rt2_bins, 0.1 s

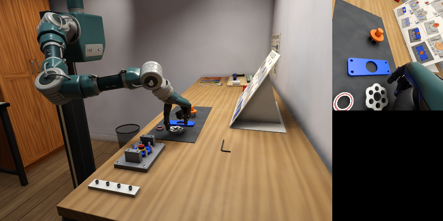R 598 -194 34, -1 1 -100, 57 82 0, 44, tips 15 6 124, 15 87 125, 6 44 74, -10 40 66, -21 39 59. Base. Camera 832 -896 318, -35 89 -30, 94 35 -6

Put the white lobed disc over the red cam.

0 128 128 124 128 128 128 138 128 128 128 128 128 128 128 128 128 128 128 128 128 128 128 128 128 128
